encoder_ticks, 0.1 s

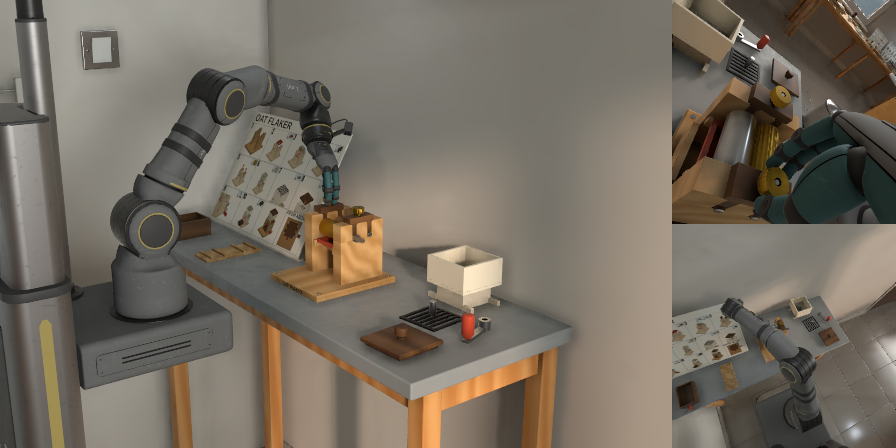R joints 3 30 27 78 -38 104 138, 471 29 162, 0 0 -100, -39 -92 0, 22, tips 12 22 105, 21 56 107, 5 57 106. Torso joints 460. Base. Camera -492 -1412 610, 54 79 -28, 83 -56 -1
2077,2384,2357,2932,1613,3227,3615,22,12,22,105,21,56,107,5,57,106,460,0,0,2048

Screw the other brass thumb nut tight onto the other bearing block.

2119,2265,2394,3099,1548,3045,3399,33,13,17,105,20,63,106,5,63,105,460,0,0,2048
